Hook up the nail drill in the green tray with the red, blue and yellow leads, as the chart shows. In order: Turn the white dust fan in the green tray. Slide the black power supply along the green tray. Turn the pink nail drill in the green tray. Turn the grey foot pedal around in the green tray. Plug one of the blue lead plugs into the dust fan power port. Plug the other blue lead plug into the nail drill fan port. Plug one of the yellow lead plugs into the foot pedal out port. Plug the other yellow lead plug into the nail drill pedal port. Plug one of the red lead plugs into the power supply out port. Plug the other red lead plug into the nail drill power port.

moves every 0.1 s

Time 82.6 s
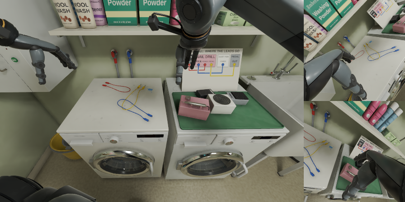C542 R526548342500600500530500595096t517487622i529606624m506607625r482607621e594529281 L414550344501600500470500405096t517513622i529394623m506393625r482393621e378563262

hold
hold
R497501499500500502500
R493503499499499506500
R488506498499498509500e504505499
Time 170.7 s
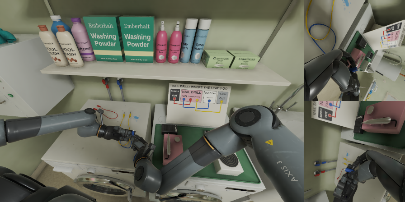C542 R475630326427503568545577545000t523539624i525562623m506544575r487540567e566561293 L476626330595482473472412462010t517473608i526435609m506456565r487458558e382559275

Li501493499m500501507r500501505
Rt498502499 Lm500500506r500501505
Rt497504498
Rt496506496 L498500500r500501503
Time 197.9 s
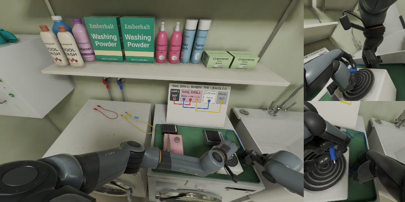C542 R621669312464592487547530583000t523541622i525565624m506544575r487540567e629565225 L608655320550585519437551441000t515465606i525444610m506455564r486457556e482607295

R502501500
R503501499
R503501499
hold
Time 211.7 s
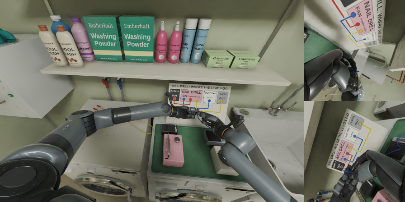C542 R565617356422506562554555563000t521539624i524556621m506544575r487540567e612602224 L565614360592470476462420455000t514466606i525445610m506455564r486457556e435588316

Rt506518493
Rt502507497i499493497
Rt501502499i500498499
Rt500499500i500501500
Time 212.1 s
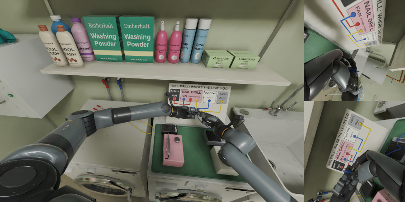C542 R565618356422506562554555563000t521537624i524555621m506544575r487540567e612602224 L565614360592470476462420455000t514466606i525445610m506455564r486457556e435588316

Ri500502501
Rt501500500i500503501
Rt501499500i500504501
Rt501494499i501508501
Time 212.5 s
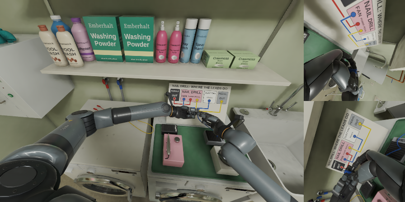C542 R565618356422506562554555563000t521535625i525559622m506544575r487540567e612602224 L565614359592470476462420455000t514466606i525445610m506455564r486457556e435588316

Rt498487499i501511502
Rt497486498i501510502
Rt496488499i501510503 Lt503495498
Rt498497500i501510502
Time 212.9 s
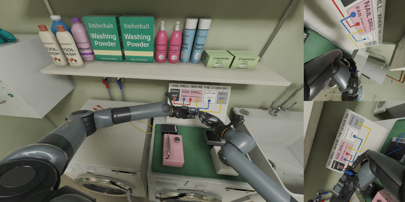C542 R565618356422506562554556563019t518521623i526569624m506544575r487540567e612602224 L565614360592470476462420454000t515466606i525445610m506455564r486457556e435588316

Rt499502501i501510502
Rt500504501i501506501
hold
Ri500501500
R503498499i500499500
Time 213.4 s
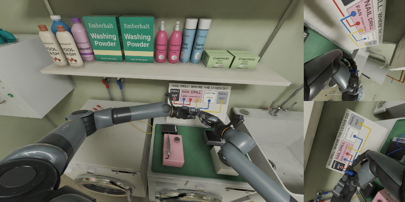C542 R565618356422506562554555563020t517524624i526577626m506544575r487540567e611602224 L565614359592470475462419455000t515466606i525445610m506455564r486457556e435588316

R506495497i500498499
R506495497i500497499
Ri500495500
Ri500495500
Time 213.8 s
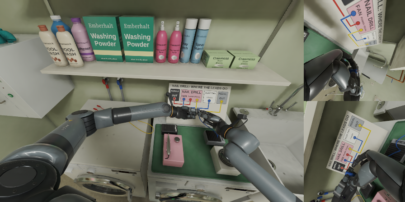C542 R567616355422506562554555563018t517524624i526574625m506544575r487540567e613601223 L566614359592470475462419455000t515466606i525445610m506455564r486457556e435588316

Ri500494500
hold
R498501501502501502500i500497500
R496503502505502504500
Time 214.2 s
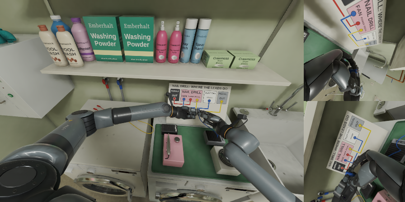C542 R566616355422504563554555563015t517524624i525568625m506544575r487540567e612602223 L566614359592470475462419455000t515466606i525445610m506455564r486457556e435588316

R496503501505502504500
hold
hold
hold
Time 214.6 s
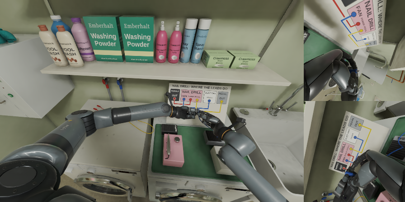C542 R566617356423499564553554565015t517524624i525568625m506544575r487540567e608606221 L565614359592470476462419455000t515466606i525445610m506455564r486457556e435588316

Rt503503500i500498500
Rt504512500i499492499
R498500500500500500500i499490497
Rt503513499i499490497
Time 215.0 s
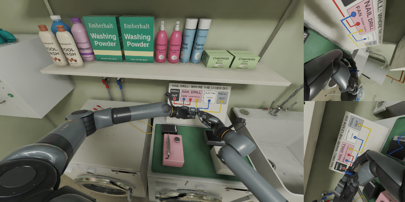C542 R566617356423499564554554565005t520531624i525562624m506544575r487540567e608607221 L565614359592470476462419455000t515466606i525445610m506455564r486457556e435588316

R499499501t502510498i499490496
Rt503515496i499490496
Rt504519494i499490496
Rt505519494i499491495
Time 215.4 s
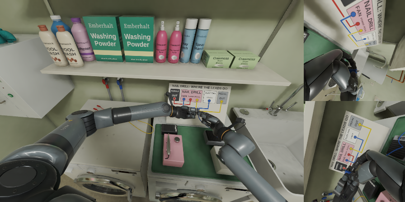C542 R565617356423499564553554565000t520537624i524554621m506544575r487540567e608607221 L565614359592470476462419455000t515466606i525445610m506455564r486457556e435588316

Rt506519494
Rt506520493
Rt507520492
Rt507520492
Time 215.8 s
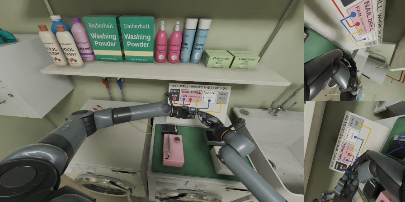C542 R565617356423499564553554565000t521538624i524555621m506544575r487540567e608607221 L565614360592470476462420455000t516466606i525445610m506455564r486457556e435588316

Rt505516494i499492496
Rt500502499i500500501
Rt496487501i501511504
Rt495482501i502518504
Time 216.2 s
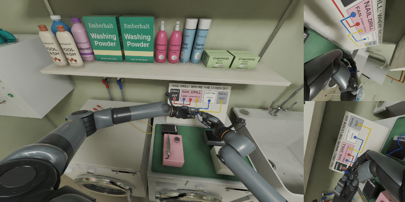C542 R566617356423499564553554565000t522540623i524556622m506544575r487540567e608606221 L565614360592470476462420455000t515466606i525445610m506455564r486457556e435588316

R499499501t494481500
Rt495483500i501508501
Rt497493500
Rt500501500i500500501
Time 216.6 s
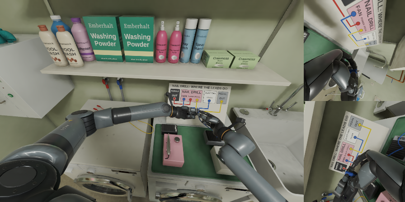C542 R566617356424499564554554565020t516520623i526571624m506544575r487540567e608607221 L565614359592470476462419455000t515466606i525445610m506455564r486457556e435588316

Rt501504500
Rt501504500
hold
hold
hold
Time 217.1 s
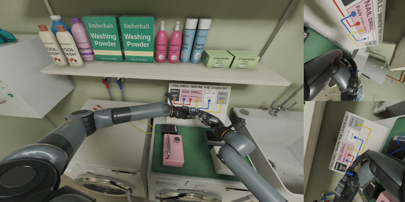C542 R566617356424499564554554564016t517525624i526571625m506544575r487540567e608607221 L565614359592470476462419455000t515466606i525445610m506455564r486457556e435588316

R497500499501505496500
R495500499501511493500
R494500498502515492500e455534493
R494500499503516491500
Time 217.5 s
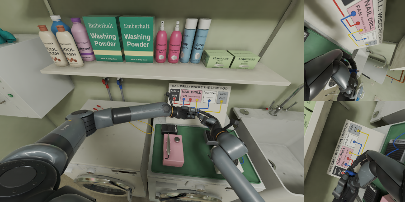C542 R565617356435504576568547556016t517525624i526571625m506544575r487540567e596616219 L566614359592470475462419455000t515466606i525445610m506455564r486457556e435588316

R494502501504515492500i500498499
R495503502505514493500
R497505503505509495500
R497505503504504498500t500501500
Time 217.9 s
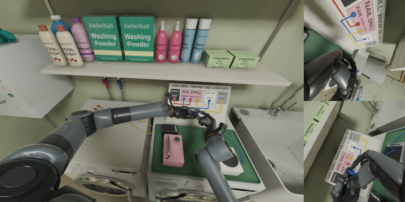C542 R564618357448504585580537547018t517522624i526569624m506544575r487540567e577625218 L565614359592470475462420455000t515466606i525445610m506455563r486457556e435588316

hold
Rt500503500i500498501
Rt500504500
Rt499505499
hold
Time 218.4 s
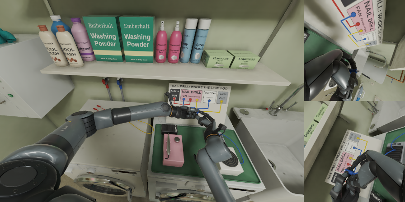C542 R564618357449503586580537547017t517522624i525568625m506544575r487540567e574626218 L565615360592470475462420455000t515466606i525445610m506455563r486457556e435589316

R500501500t499506499i500499499
R502501498
Rt499506499
Rt499506499
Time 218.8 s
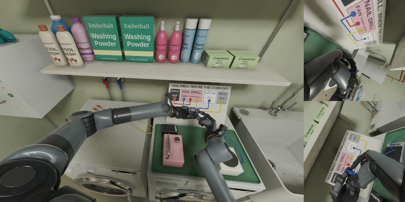C542 R564618356449503586580537547015t517524624i525567625m506544575r487540567e574626217 L565614359592470475461420455000t515466606i525445610m506455564r486457556e435589316

hold
hold
Rt505510501i500495501
Rt505510500i499490497
Rt505512500i499490497
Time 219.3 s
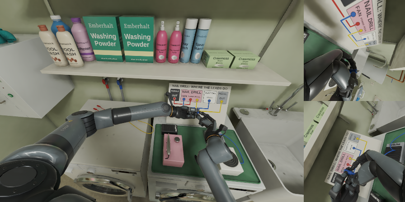C542 R564618356449503586580537547004t519531624i525560623m506544575r487540567e574626217 L565614359592470475461420455000t515466606i525445610m506455564r486457556e435588316

Rt503512498i499490496
Ri499490496
Rt502511498
Rt503518495
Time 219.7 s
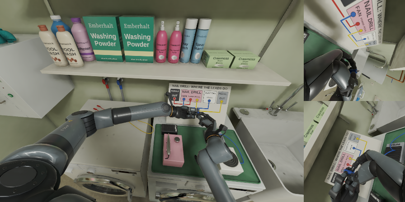C542 R564618356449503586580537547000t520533625i524556622m506544575r487540567e574626217 L565614359592470475462420455000t515466606i525445610m506455564r486457556e435588316

Rt504521493
hold
Rt505522493
Rt505522492
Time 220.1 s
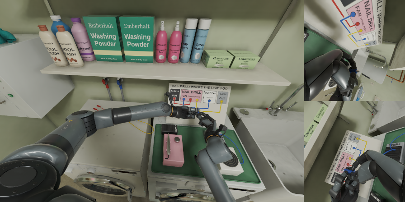C542 R564618356449503586580537547000t521537624i525558622m506544575r487540567e574626217 L565614360592470475462420455000t515466606i525445610m506455564r486457556e435588316

hold
hold
hold
Li499505497
Lt501498499i500503498
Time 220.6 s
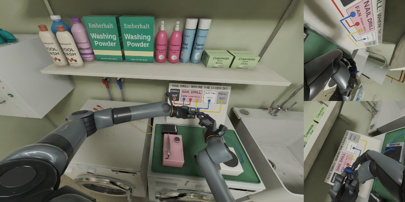C542 R564618356449503586581537547000t522538624i525559623m506544575r487540567e574626217 L565614360592470475462420454000t515466606i525445610m506455564r486457556e435588316

Lt500501500i500500499
Li500499500
Lt500502500i500499500
Lt500503500i500498500
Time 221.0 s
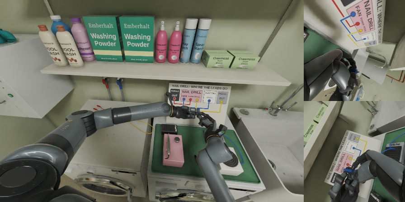C542 R564618356449503586581537547000t522539624i525560623m506544575r487540567e574626217 L565614359592470475462420455002t514468606i525442610m506455564r486457556e435588316

Lt500505500i500497499
Lt501510501i501488498m500500502r500502504
Lt502507502i501488498m500501509r500503506
Lt502503501i501489498m500501508r500502508
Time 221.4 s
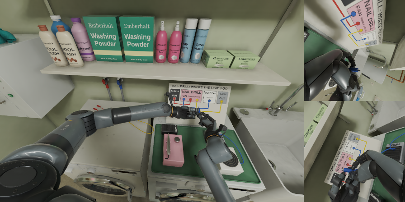C542 R564618356449503586581537546000t523541623i525562623m506544575r487540567e574626217 L565614359592470475462419455016t516476607i526431608m506456569r487459561e435588316

Lt502499501i501494499m500502509
Rt499500499 Li500499500m500500508r500500504
Rt497500499 L500498500i500502501m500499508r500500503
Rt496495501 L495499503i500504501m500498502
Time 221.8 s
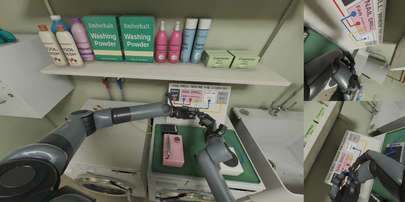C542 R564618356449503586581537546000t523543622i524554621m506544575r487540567e574626217 L565614359592470475462419455016t517475608i526429609m506457577r487460566e435588316

Rt498497501 L489500505i499505501m500499501
Rt500499501 L482498503
L477494500i499503500m500500499
L478490497i500502499
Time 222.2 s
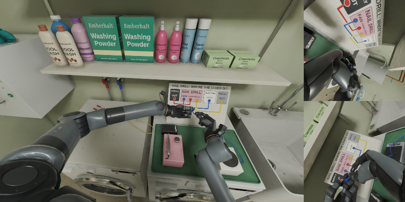C542 R564618356449503586581537547000t521539623i524552620m506544575r487540567e574626217 L557613360592470476462419455014t517475608i526433610m506456576r487460567e429588314

L483488494m500500499
L490491495m500500499
hold
hold
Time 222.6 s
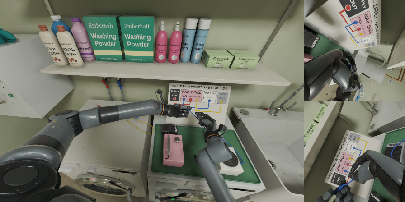C542 R564618356449503586581537546000t521539624i524552620m506544575r487540567e574626217 L554610359592470476462419455013t517475608i526433609m506456575r487460567e424585314

hold
hold
R507495490t497497500i500503502 Li500500499
R514491481t495487500i501514505 L500500499
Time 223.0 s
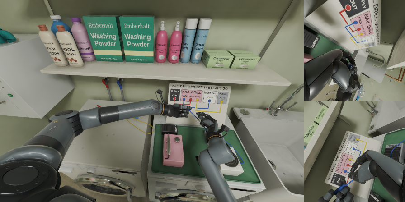C542 R566617353449503586581537546000t520538624i524554621m506544575r487540567e575626215 L554610358592470475462419455014t517475608i526433609m506456575r487460567e424586313

R520490475500500501500t496485500i502517504e520492476 L502500497502501502500
R524490473500501502500e523489474 L503501496505503505500
R531493476498502504500e525487475 L503501496508504507500
R538496480497502506500e520488479 L503503495509505508500
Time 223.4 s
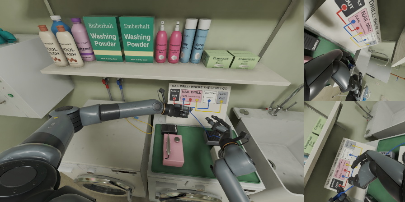C542 R578613344451503587580541544016t517524624i526569625m506544575r487540567e584621205 L555611357593479469465421450014t517475608i526433609m506456575r487460567e424582316

R542497484496503508500e518488483 L504503494509504509500i500499500
R544499486495504509500e521485485 L505505493509503510500
R542499487495504509500 L506507491509501509500m500501500
R540499487495503508500 L507509489508500509500i500501500
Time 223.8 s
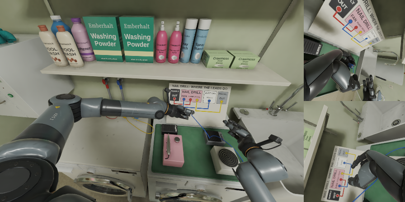C542 R596613338454502589576554537016t517524624i526570625m506544575r487540567e593615199 L557614353593496464474424441014t517475608i526432609m506456575r487460567e426572320

R541500488495504508500 L509511484508499509500i500501500
R543500487495504509500 L510514482508496509500
R538499488495504508500e518482491 L510517482507494509500
R531498490496503506500e512487494 L510520482507492509500
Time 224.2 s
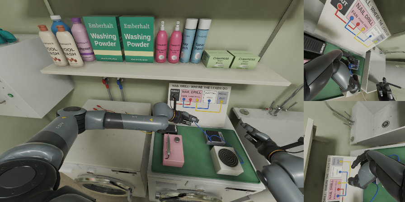C542 R613613333459504591570565529016t517524624i526570625m506544575r487540567e603606194 L562621346594514469488427432014t517475608i526432609m506457575r487460567e428583316

R520500494497502504500 L512524480507491508500m500499500e514548476
R509500498 L512526480506490507500e518553468
L511528481506490506500e521553461
L510529481505490505500e524550456
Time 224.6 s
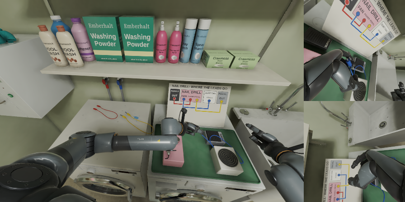C542 R617613332460504591569567527016t517524624i526570625m506544575r487540567e605604193 L566633338595526484506433426014t517475608i526433609m506456575r487460567e435604304

L510531481505490505500e526545452
L511532482505490505500e528540448
L511532483504490504500e528532447
L510533483504490503500e524523455
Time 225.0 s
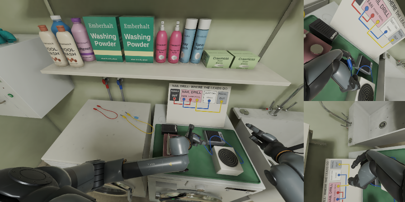C542 R617613332460504591569567527016t517524624i526570625m506544575r487540567e605604193 L571647331594533500522439424014t517475608i526433609m506456575r487460567e446621283

L509534484504491502500
L509534484504492502500
L508531486504492502500
L507528488503493502500
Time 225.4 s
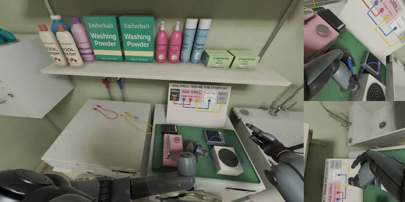C542 R617613332460505591569567527016t517524624i526570625m506544575r487540567e605604193 L574660325592536513533444424014t517475608i526433609m506456575r487460567e455626270

L505520491502495501500
hold
L500502499
hold
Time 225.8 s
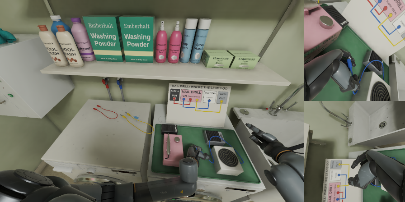C542 R617613332460504591569567527016t517524624i526570625m506544575r487540567e605604193 L575664324592536516535445424014t517475608i526433609m506456575r487460567e458626266

hold
Lt500501500i500499500
Lt500506500i500494500
Lt500510501i501491500
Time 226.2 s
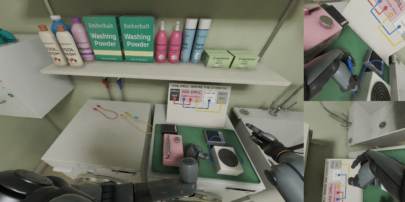C542 R617613332460504591569567527016t517524624i526570625m506544575r487540567e605604193 L575664324592536516535445424019t517478608i526429609m506456575r487460567e458626266

hold
Lt500505500
hold
Lt500500499
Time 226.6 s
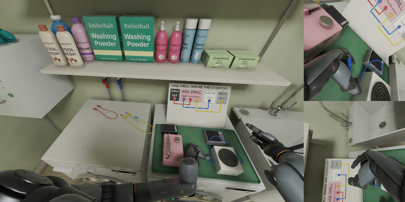C542 R617613332460504591569567527016t517524624i526570625m506544575r487540567e605604193 L575664324592536516535445424028t517485608i527424609m506456575r487460567e458626266

L499501501500502503500e498498507
L498502502501505507500e497497513
L498503503502509510500
L498504504502511513500
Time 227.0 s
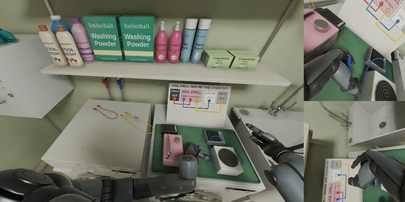C542 R617613332460505591569567527016t517524624i526570625m506544575r487540567e605604193 L574666324588546509534450420028t517484608i527424609m506456575r487460567e457625271

L498504505502512515500
L498503504503512516500
L497504504503512516500
L498504504502512515500e504490523
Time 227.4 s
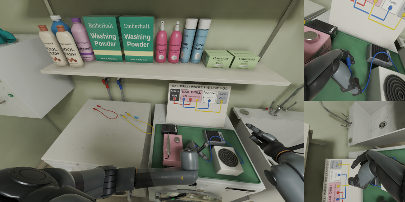C542 R617613332460504591569567527016t517524624i526570625m506544575r487540567e605604193 L573668326576565496529461413028t517484608i527423609m506456575r487460567e458622279

L498504505502512515500
L498504505503512515500
L498503504503512515500
L498501504505513514500
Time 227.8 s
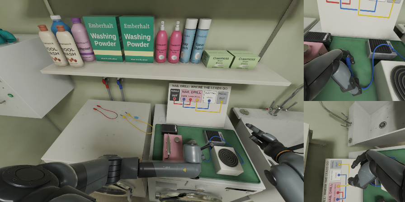C542 R617613332460505591569567527016t517524624i526570625m506544575r487540567e605604193 L572670327559580487520470407028t517484608i527423609m506456575r487460567e461618288

L497499503506514512500
L496497503507515510500
L496496502508515509500
L496496503508515509500e498489516
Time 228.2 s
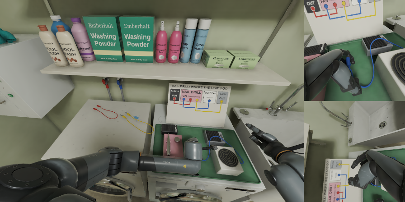C542 R617613332460504591569567527016t517524624i526570625m506544575r487540567e605604193 L570670328543589485503483402028t517484608i527423609m506456575r487460567e461614293

L496496502508515510500
L497496502508515510500
L497497502508514509500
L497496502508515509500
